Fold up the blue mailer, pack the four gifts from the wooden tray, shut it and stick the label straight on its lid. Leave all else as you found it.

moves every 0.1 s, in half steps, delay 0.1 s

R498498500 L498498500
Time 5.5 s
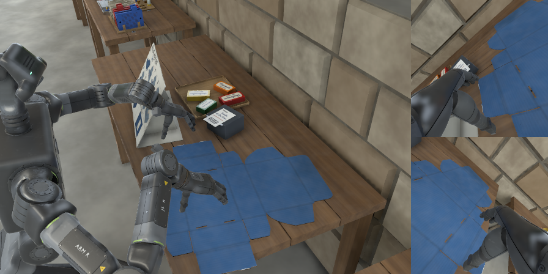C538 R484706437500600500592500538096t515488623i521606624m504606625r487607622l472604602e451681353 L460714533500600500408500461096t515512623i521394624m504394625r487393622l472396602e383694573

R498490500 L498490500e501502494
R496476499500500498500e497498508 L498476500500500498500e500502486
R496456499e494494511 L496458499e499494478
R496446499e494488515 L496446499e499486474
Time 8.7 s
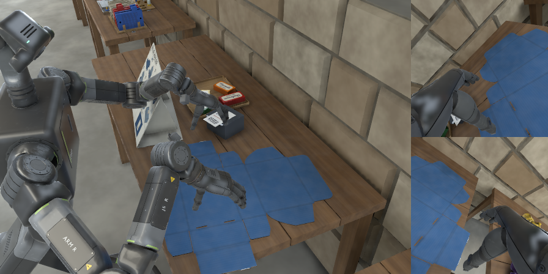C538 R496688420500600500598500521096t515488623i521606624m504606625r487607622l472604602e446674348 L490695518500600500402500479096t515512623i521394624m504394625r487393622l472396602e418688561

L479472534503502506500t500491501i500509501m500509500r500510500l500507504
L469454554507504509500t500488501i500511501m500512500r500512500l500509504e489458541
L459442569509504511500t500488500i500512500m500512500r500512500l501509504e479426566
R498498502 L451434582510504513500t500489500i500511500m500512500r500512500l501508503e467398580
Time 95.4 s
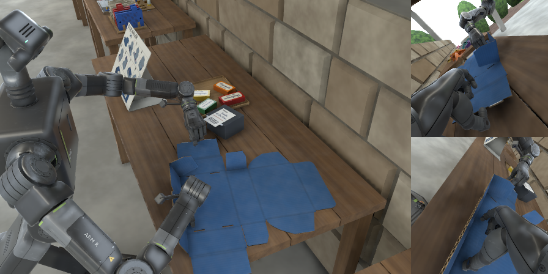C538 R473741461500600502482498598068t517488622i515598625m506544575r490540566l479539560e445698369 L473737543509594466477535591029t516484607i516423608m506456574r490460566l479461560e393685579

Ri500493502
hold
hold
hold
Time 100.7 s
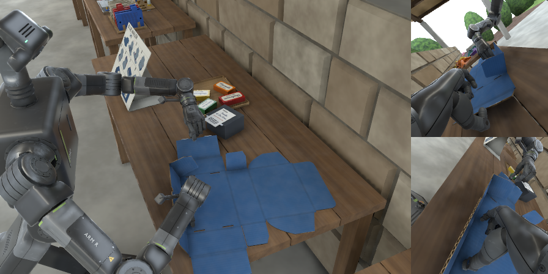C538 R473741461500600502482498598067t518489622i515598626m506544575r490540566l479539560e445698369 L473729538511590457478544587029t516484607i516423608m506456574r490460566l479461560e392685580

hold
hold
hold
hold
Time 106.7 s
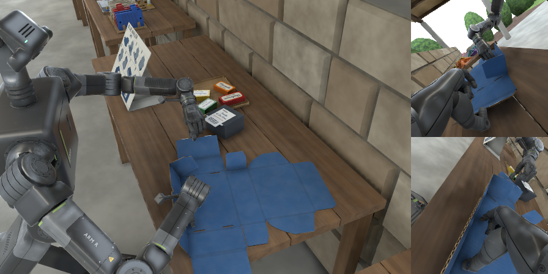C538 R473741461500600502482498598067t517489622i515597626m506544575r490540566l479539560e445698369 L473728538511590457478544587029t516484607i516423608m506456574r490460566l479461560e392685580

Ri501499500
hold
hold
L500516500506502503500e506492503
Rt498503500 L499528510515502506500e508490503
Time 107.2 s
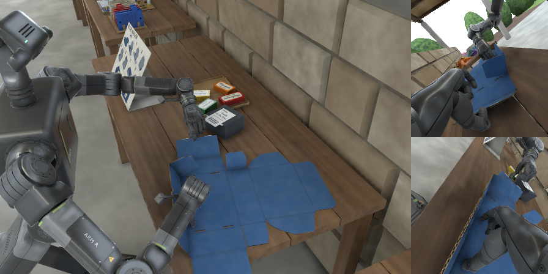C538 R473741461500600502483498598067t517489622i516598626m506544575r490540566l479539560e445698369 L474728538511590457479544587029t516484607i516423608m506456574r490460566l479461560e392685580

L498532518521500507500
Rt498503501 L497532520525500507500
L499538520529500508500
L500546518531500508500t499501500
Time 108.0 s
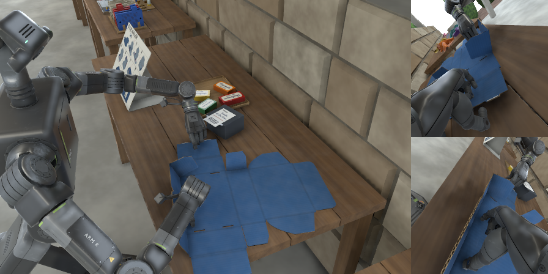C538 R473741461500600501483499598066t517490623i516599626m506544575r490540566l479539560e445698369 L472741545503599484477516596029t516484607i516423608m506456574r490460566l479461560e394682580

L500498500
hold
hold
Ri501498500
Ri501499500
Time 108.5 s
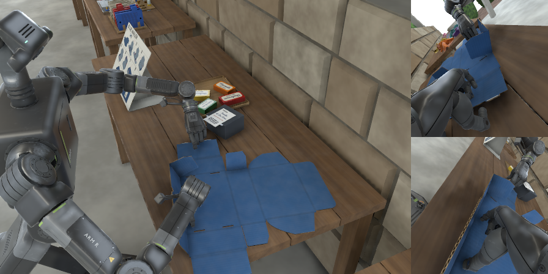C538 R473741461500600502482498598066t517490622i515598626m506544575r490540566l479539560e445698369 L472741545504599484477516596029t516484607i516423608m506456574r490460566l479461560e394682580

hold
Rt497503500
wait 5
Ri500497501
hold
hold
hold
Ri501498500
hold
hold
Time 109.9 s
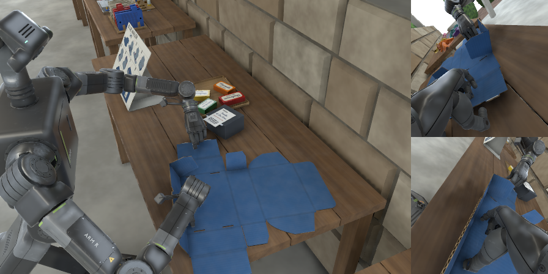C538 R473741461500600502483498598067t517490622i515599625m506544575r490540566l479539560e445698369 L472741545503599484477516596029t516484607i516423608m506456574r490460566l479461560e394682580

hold
Ri501497501
hold
Ri501496501
Ri501495501
hold
Rt497503501
Ri501494502
Rt496503501i501494502
Ri501494501
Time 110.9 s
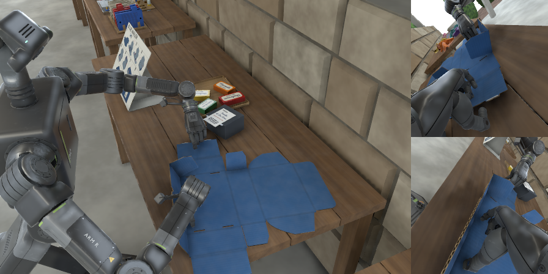C538 R473741461500600502483498598067t517489622i515598625m506544575r490540566l479539560e445698369 L472741545503599484477516596029t516484607i516423608m506456574r490460566l479461560e394682580

Rt496503500i501494501
Ri501495501
hold
Ri501494501
hold
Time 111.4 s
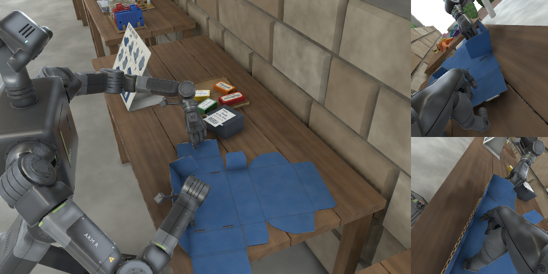C538 R473741461500600502483498599067t516489622i515598625m506544575r490540566l479539560e445698369 L472741545503599484477516596029t516484607i516423608m506456574r490460566l479461560e394682580

hold
hold
hold
Rt496503500i501493502
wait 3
Ri501494501
Rt495503501
Ri501495501
hold
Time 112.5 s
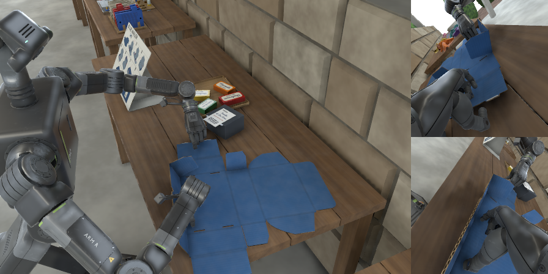C538 R472741461500600502483498599067t516489622i515598626m506544575r490540566l479539560e445698369 L472741545503599484477516596029t516484607i516423608m506456574r490460566l479461560e394682580

Rt496504500
hold
Rt496504500
Ri502495501
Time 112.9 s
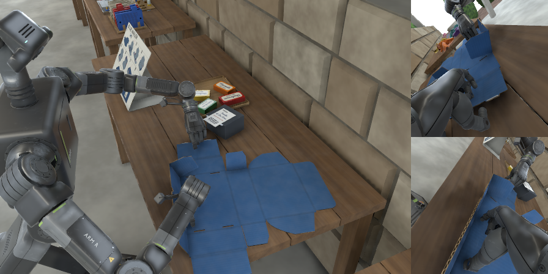C538 R472741461500600502483498599066t516489622i515598626m506544575r490540566l479539560e445698369 L472741545503599484477516596029t516484607i516423608m506456574r490460566l479461560e394682580

Rt496504501
Ri502495501
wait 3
Rt495503499
hold
Rt495503500i501494502
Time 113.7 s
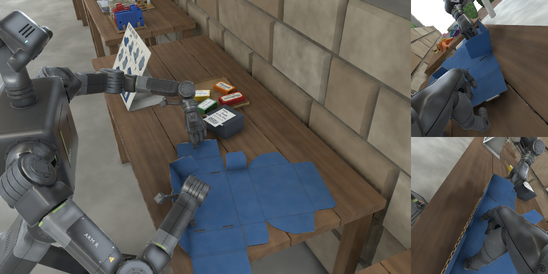C538 R473741461500600502483498599066t516490622i516598625m506544575r490540566l479539560e445698369 L472741545503599484477516596029t516484607i516423608m506456574r490460566l479461560e394682580

hold
Ri501494501
hold
Ri501496500
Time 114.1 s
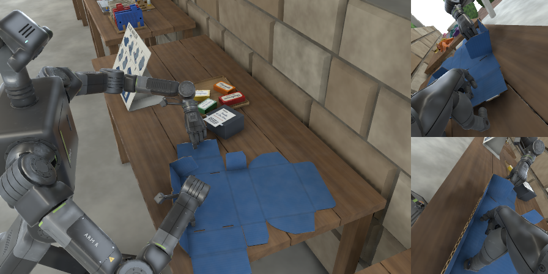C538 R473741461500600502483498599066t515490622i515598626m506544575r490540566l479539560e445698369 L472741545503599484477516596029t516484607i516423608m506456574r490460566l479461560e394682580

Ri501496501 L502502498
L502512500494500499500
Rt497503500i501495501 L502522500486500496500
Ri501495501 L501520492486500496500
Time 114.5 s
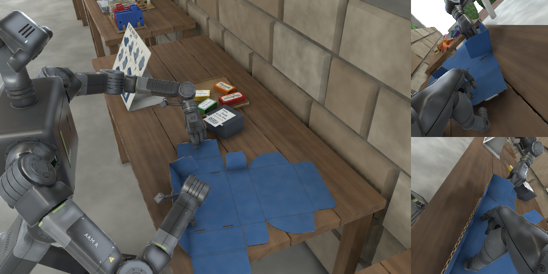C538 R473741461500600502483498599066t515490623i515598626m506544575r490540566l479539560e445698369 L472742545504598481477519595029t516484607i516423608m506456574r490460566l479461560e394683580

Rt497502500 L504508482490500497500
L505500478494500499500
Ri501494501 L505500478496500499500
L502494484494500499500
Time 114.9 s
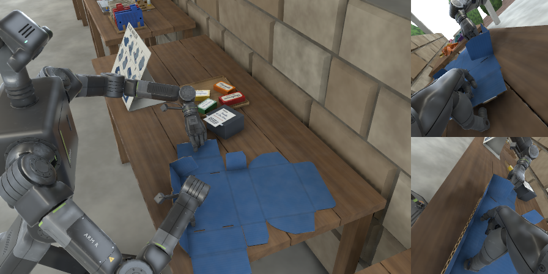C538 R473741461500600502483498599066t515490622i515598625m506544575r490540566l479539560e445698369 L473744542506597475477526594029t516484607i516423608m506456574r490460566l479461560e394686578

L501482490488500496500t501500500
Rt498503500i501493502 L503462494484500496500
L503446492482500496500
L504434484484500496500e492482511
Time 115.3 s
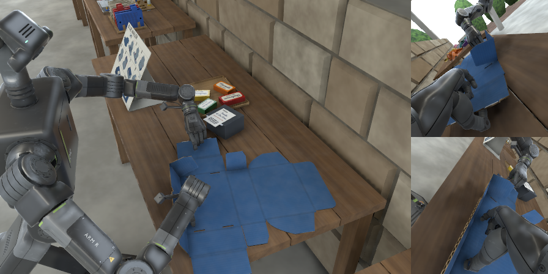C538 R473741461500600502483498598066t515490622i515598626m506544575r490540566l479539560e445698369 L473739539508594467478534591029t516484607i516423608m506456574r490460566l479461560e393686578

L505430474488500498500t499500500
L507430465494500499500
Ri501494501 L508436455
L511446449502500500500
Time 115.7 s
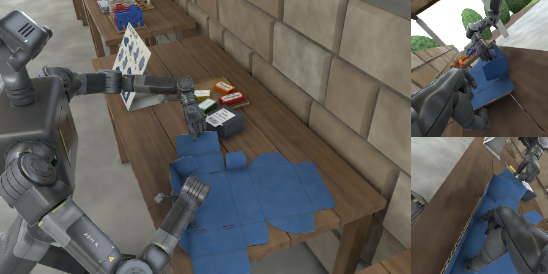C538 R473741461500600502483498598066t515490622i515598626m506544575r490540566l479539560e445698369 L474725534510591461478540589030t516484607i516423608m506456574r490460566l479461560e392683581

L511454443506500503500
L511464443510500503500
L511470445510500501500
L509476447506500501500t500499500e523490497
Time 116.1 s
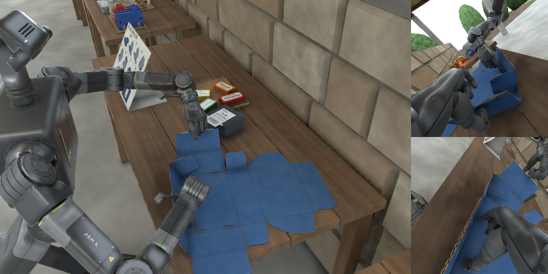C538 R473741461500600502483498598066t515490622i515598626m506544575r490540566l479539560e445698369 L476716523508593465478536591030t516484607i516423608m506456574r490460566l479461560e395680581

L508480455
L503490494508500503500
Rt498503501 L495502542518500504500
Rt499503501 L490510577524500505500
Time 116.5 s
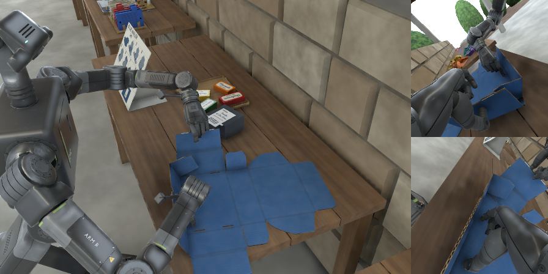C538 R473741461500600502483498598066t515490622i516598626m506544575r490540566l479539560e445698369 L477713518507595471478530593029t516484607i516423608m506456574r490460566l479461560e399678580

L489512585523500507500
L490502579517500506500
L489492565512500504500
Ri501493501 L495490542508500501500
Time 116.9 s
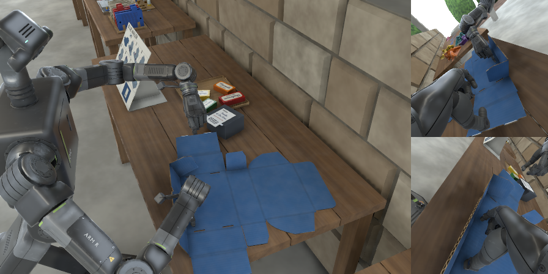C538 R473741461500600502483498598066t515490623i516598626m506544575r490540566l479539560e445698369 L474714535504599484477516596029t516484607i516423608m506456574r490460566l479461560e396674583

hold
Rt499502500
hold
Ri501493502
hold
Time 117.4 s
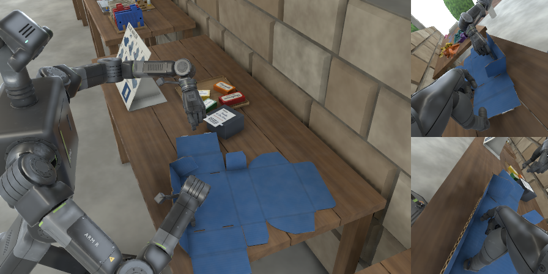C538 R473741462500600502482498598066t515489622i516598625m506544575r490540566l479539560e445698369 L473713539503599487476514596029t516484607i516423608m506456574r490460566l479461560e395672584

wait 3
Ri501494501
Rt500503500i501495501
hold
hold
Ri500495501
Rt500502501
hold
hold
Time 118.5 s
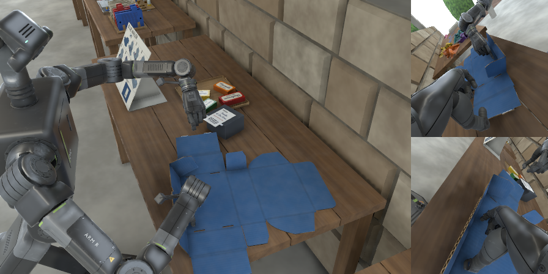C538 R473741461500600502482498598066t515490622i515598626m506544575r490540566l479539560e445698369 L473713539503599487477514596029t516484607i516423608m506456574r490460566l479461560e395672584

hold
Rt501502500
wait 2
Ri501496501
hold
Rt501502501
hold
Rt501502501i500496501
Rt502502500
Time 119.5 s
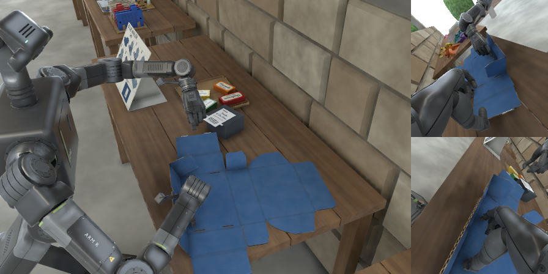C538 R473741461500600502482498598066t516490622i516598626m506544575r490540566l479539560e445698369 L473713539503599487477514596029t516484607i516423608m506456574r490460566l479461560e395672584

hold
Ri500497500
hold
Rt503502501
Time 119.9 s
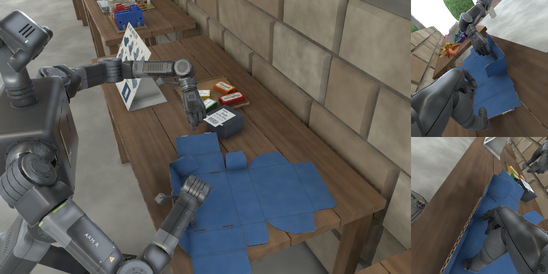C538 R473741461500600502482498598066t516490622i516598626m506544575r490540566l479539560e445698369 L473713539503599487477514596029t516484607i516423608m506456574r490460566l479461560e395672584

hold
Ri500496501
Ri500496501
Ri500495501
hold
Ri500494501
Ri500494502
Ri500493502
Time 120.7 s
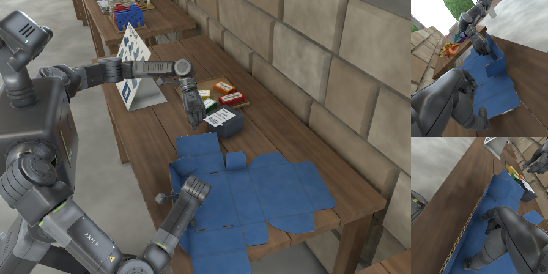C538 R473741461500600502482498598066t516490623i516598625m506544575r490540566l479539560e445698369 L473713539503599487477514596029t516484607i516423608m506456574r490460566l479461560e395672584

hold
Ri500494501
Ri500495501
hold
Ri500496501
hold
Ri500497500
hold
Ri500498500
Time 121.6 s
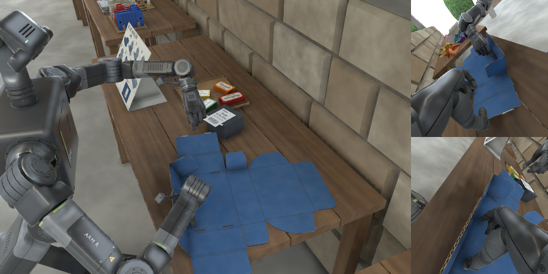C538 R473741461500600502482498598066t516490623i515598626m506544575r490540566l479539560e445698369 L473713539503599487477514596029t516484607i516423608m506456574r490460566l479461560e395672584

hold
hold
Ri500497501
Ri500496501
hold
hold
hold
hold
Ri500496501
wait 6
R497498494t500513503i500492501 L507494479502502500500t499505505i499495506
R499472492t499516500i499489497 L516488454506504501500t499509512i499490514e530494490
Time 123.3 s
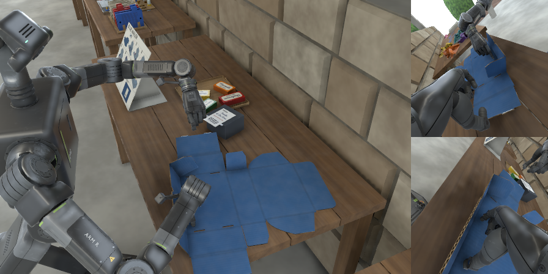C538 R473741461500600502482498598066t516490623i516598626m506544575r490540566l479539560e445698369 L473713539503599487477514596029t516484607i516423608m506456574r490460566l479461560e395672584

R511442489t499517492i500489494 L526482427510506503500t500512515i500486516e551492480
R529426482502502500500t499511488i500493488 L530476409512506504500t501516511i500485510
R557446465504506501500t500510484i501492484 L531478401512508502500t500516505i500485502
R583474452506508501500t500513497i501488496m500500498r500500498l500500499 L529482401512508502500t502513501i500489499
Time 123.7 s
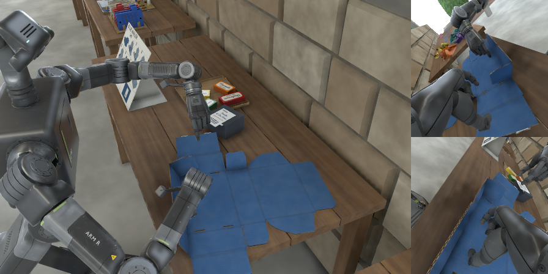C538 R475732459500600501483499598039t516510617i515584619m506544575r490540566l479539560e448694368 L478711526501600492480508598051t515498623i515406625m506456574r490460566l479461560e404671580

R598490444506508501500t500501498i500500498m500500499r500499500 L529492401510506501500t501508500
R598494442506508501500t500499499i500501499r500499500 L527504405508504501500t499505499
R598494442506510499500t500507496i501492495m500500499r500500499l500500499 L524516410
R596496446506510499500t501519494i503481492m500500497r500500497l500500497 L521524418e544508453
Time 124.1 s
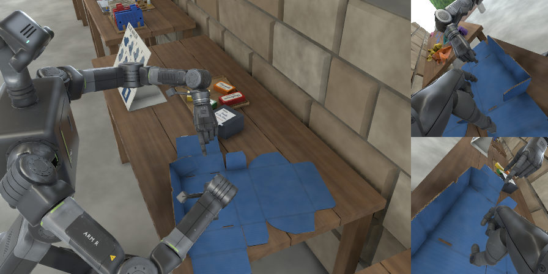C538 R494728449499600505488495599030t516516611i516579612m506544573r490540566l479539559e450690366 L484709506500600499484501599071t516511623i515395624m506456574r490460566l479461560e419672570

R598496446506510499500t500498499i500502499m500500501r500500501l500500501 L518532424
R598498446506508501500t500492499i499508500 L517538432
R589512451506508501500t500488500i499511501m500500502r500500502l500500502 L510548453
R578528456504508499500m500500501 L505556474
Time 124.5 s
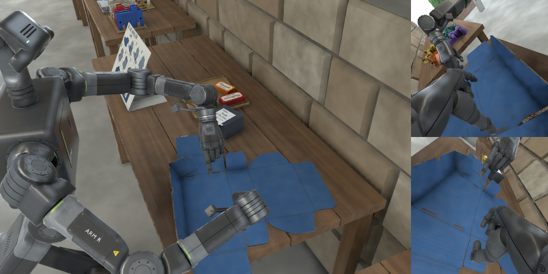C538 R514728438499600510495490599023t516521608i516574608m506544574r490540566l479539559e454687369 L489716490499600500485500599072t515512623i515395624m506456574r490460566l479461560e427675561

R548542474 L499560494
R517546492500502498500 L496560499
R498532500 L498554502
R496512499 L498546500
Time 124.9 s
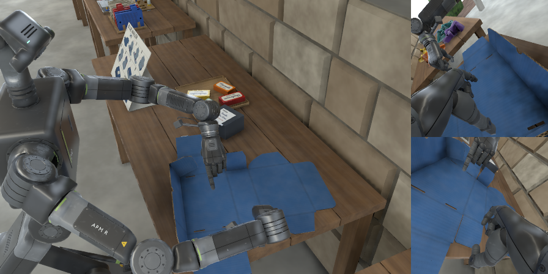C538 R526736431499599513498487599029t516516607i517577608m506544574r490540566l478539560e458686376 L490728487499600500484500599072t515513623i515395624m506456574r490460566l479461560e427681557

L498528500
hold
L498498502
hold
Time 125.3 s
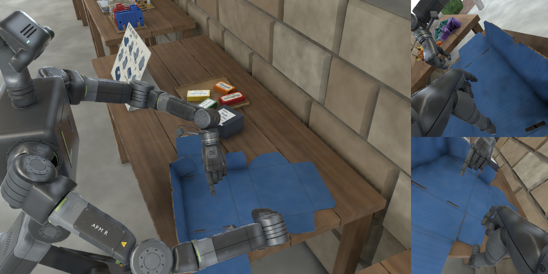C538 R526738431500599512498488599029t516516607i517577608m506544574r490540566l478539560e457687376 L490735487500600500485500599072t515513623i515395624m506456574r490460566l479461560e426684555

hold
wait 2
L496498501
L494498503
hold
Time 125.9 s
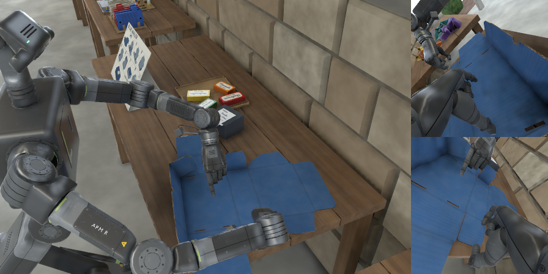C538 R526738431500599512498488599029t516516607i517577608m506544574r490540566l478539560e457687376 L489735487500600500484500599072t515513623i515395624m506456574r490460566l479461560e426684556

hold
hold
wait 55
R497510504 L498506500
R497522504 L500516500
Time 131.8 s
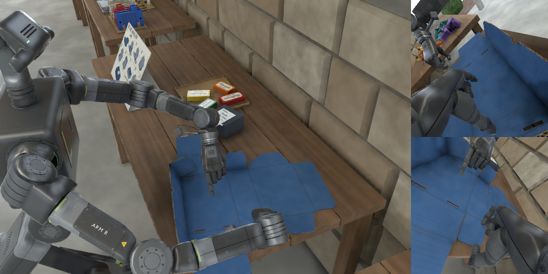C538 R526738431500599512498488599029t516516607i517577608m506544574r490540566l478539560e457687376 L489735487500600500484500599072t515513623i515395624m506456574r490460566l479461560e425684556

R497530504 L500524500
R497526504 L500526502
R497516504 L498524502
L498522502
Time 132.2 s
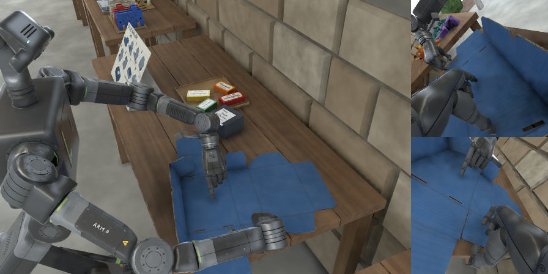C538 R525744432500599512498488599029t516516607i517577608m506544574r490540566l478539560e457688379 L489740487500600500485500599072t515513623i515395624m506456574r490460566l479461560e425686555

L498520502
R496500499 L498518502e503500496
R497506504 L498518502e503500496
R499512508 L497518504t500497501i500499500
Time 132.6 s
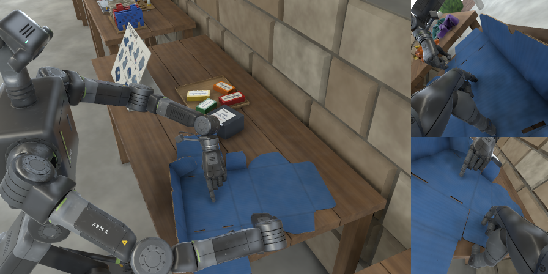C538 R525744432500599512498488599029t516516607i517577608m506544574r490540566l478539560e457689379 L489742487500600499484501599073t515514622i515395624m506456574r490460566l479461560e425686554

R498510516 Lt500497501
R495506520i499501500
R496502516510500501500 Lt500496501
R497498510520500503500
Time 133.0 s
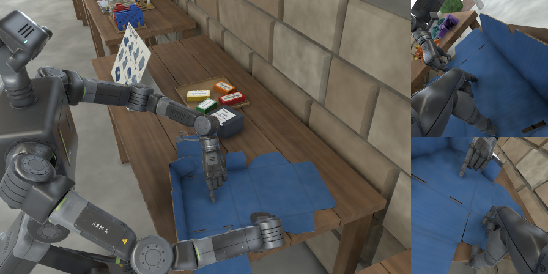C538 R525745434501599512499488599031t516514607i516578608m506544574r490540566l478539560e457689381 L489742487501600500485500599074t515514622i515395624m506456574r490460566l479461560e425686554

R497490508524500501500t500502499
R497482510522500501500t500503499 Lt500495502
R498470514 Lt500494502
R498460518t501504498 L496518503i500498499
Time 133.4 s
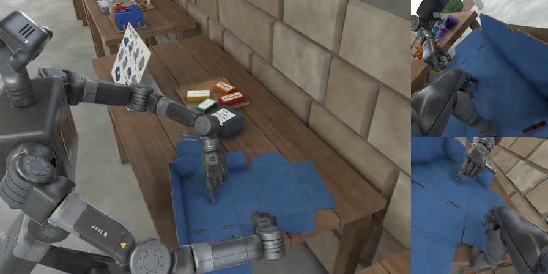C538 R525742434500597526499474597032t515514608i516578608m506544574r490540566l478539560e456690380 L490742487500600499485501599074t516515622i515395624m506456574r490460566l479461560e425686554

R495454526e504490486 Lt499493502
R492454531t502505498
R491456539 Lt499492503
R490460547t503504498 Li501496499
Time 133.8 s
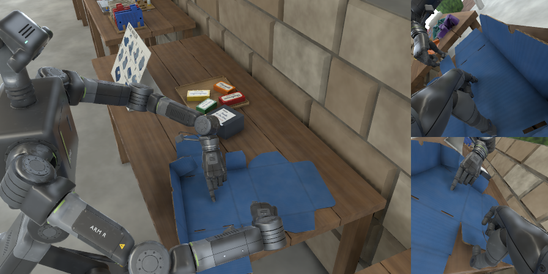C538 R525733437500596526499474596030t514516607i516578608m506544574r490540566l478539560e456689377 L490742487501600499484501599074t516515622i515396624m506456574r490460566l479461560e425686554

R489468553 Lt499491503
R489478557 Lt498490503
R490494561498502502500t503500500 L496518501502502502500i501496499
R491510565494506501500t503497501
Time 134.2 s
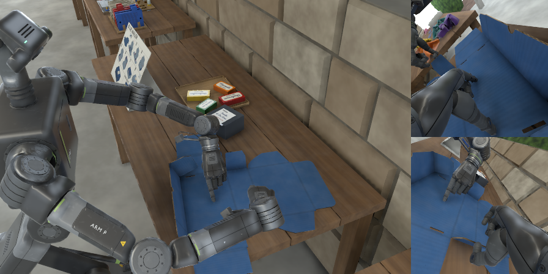C538 R523725446500596526499474596025t515521605i516578608m506544574r490540566l478539560e457687378 L489742487501600500484500599073t515513623i515395624m506456574r490460566l479461560e425686554

R490522563490506503500 L498518500t499491503
R490532559488502502500t501493502
R491538553486500502500t501490503
R493526554490500501500t500493501
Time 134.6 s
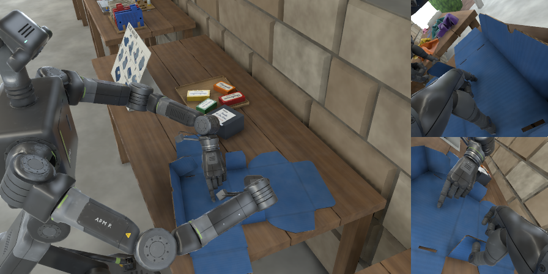C538 R521729458500598518502482598028t518517606i516578608m506544574r490540566l478539560e459688384 L489742488500600500484500599072t516512623i515393623m506456574r490460566l479461560e425686554

R492520547496500499500 Li501499500
R493526541502500498500t499498500 Lt497492502
R493532535506500499500t499500500
R494536529508500499500t498501499 Lt497491502i501500499
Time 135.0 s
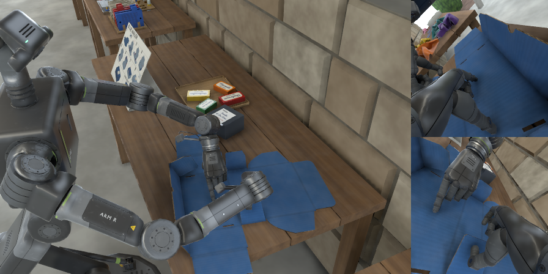C538 R520734468500599516502484599033t517513608i516578608m506544574r490540566l478539560e460689392 L490742488500600500484500599073t516513623i516393623m506456574r490460566l479461560e425686554

R497534522508500501500
R498532514506500501500t499501499
R499520508t499501499 Lt496490503
R500512502t500501499 Li500503502
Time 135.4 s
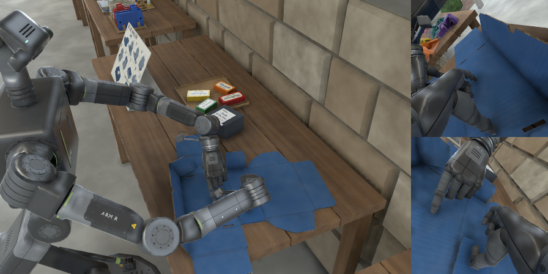C538 R519741472500598521502479598031t516515607i516578608m506544574r490540566l478539560e459692397 L490742488500600500484500599074t516513623i516393622m506456574r490460566l479461560e425686554

R500508502 Li500506503
R498504500 Li500508503
R499486494498500500500 Li501509503
R502466484496500499500e510484473 Lt497489503i501510503
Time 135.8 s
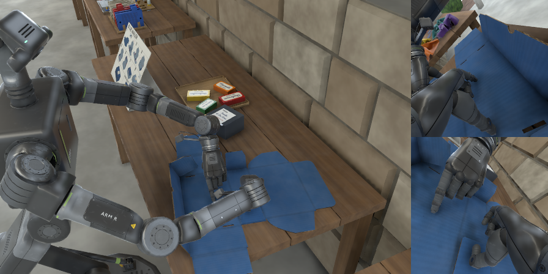C538 R519741472500598520502480598030t515516607i516578608m506544574r490540566l478539560e458692397 L489742487500600500485500599073t515514623i515395624m506456574r490460566l479461560e425686554

R506452472494500499500 Li501510503
R505450464492502501500 L496516501t496488503i501511503
R496442465488506502500 L492502501i501511503
R488430470486510502500 L486488500t496487503i501512503
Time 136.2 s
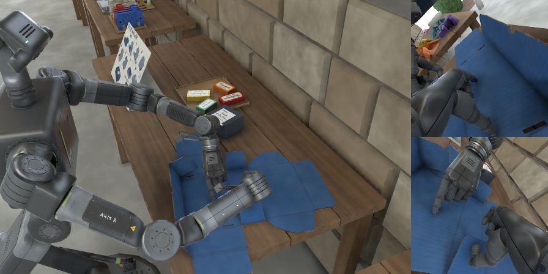C538 R520732466500599515503485599030t516516607i516578608m506544574r490540566l478539560e460689391 L489742487500600499484501599072t515513623i515396624m506456574r490460566l479461560e425686554

R466428465484516502500 L462486499
R445436457482520502500 L438490498t501496501
R422460447483522504500 L422494494t503507499i500493499
R411482444487522506500 L424496494t503510498i499489497
